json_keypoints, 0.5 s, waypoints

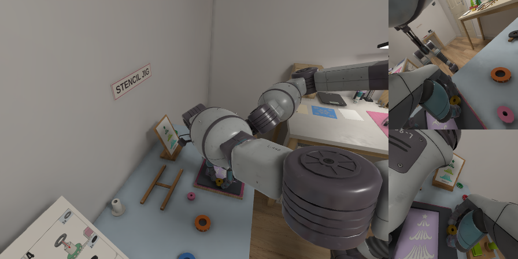R 651 -256 50, -1 0 -100, 82 -57 -1, 23, tips 21 34 153, 35 79 155, 9 77 154. L 673 -106 51, 0 0 -100, 93 -37 0, 23, tips 22 -34 153, 34 -79 154, 8 -75 154. Base. Camera 694 402 625, 13 -81 -57, -99 -16 1
{"right": {"points": [652.1, -255.5, 169.8, 633.1, -243.1, 50.0, 668.7, -268.0, 49.7], "thumb": [20.6, 34.5, 153.0], "index": [34.5, 79.1, 155.0], "middle": [8.6, 77.5, 153.9]}, "left": {"points": [673.4, -105.8, 170.8, 692.8, -113.9, 50.8, 652.9, -98.0, 50.9], "thumb": [22.3, -34.0, 153.3], "index": [34.5, -79.3, 154.4], "middle": [7.5, -75.5, 153.8]}, "base": [0.0, 0.0, 0.000]}

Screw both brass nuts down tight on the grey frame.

{"right": {"points": [653.3, -254.2, 170.4, 625.5, -256.3, 50.8, 677.2, -252.3, 50.0], "thumb": [21.5, 31.6, 152.9], "index": [34.2, 83.9, 154.0], "middle": [8.6, 83.5, 153.9]}, "left": {"points": [673.4, -104.5, 171.2, 697.9, -96.3, 51.2, 648.4, -112.3, 51.3], "thumb": [21.1, -31.2, 153.1], "index": [34.0, -84.2, 154.4], "middle": [7.9, -83.0, 153.8]}, "base": [0.0, -0.1, 0.000]}
